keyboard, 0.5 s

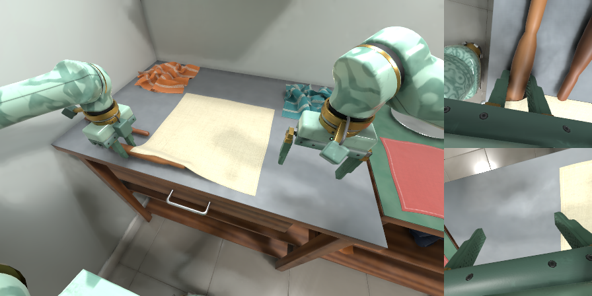R 192 315 215, 0 100 0, -95 0 31, 110. L -274 393 324, 0 100 0, 33 0 95, 27. Base. Head 18 50. Camera 1189, 0 77 64, 100 0 0

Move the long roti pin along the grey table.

L> a9 r1 s21 x27
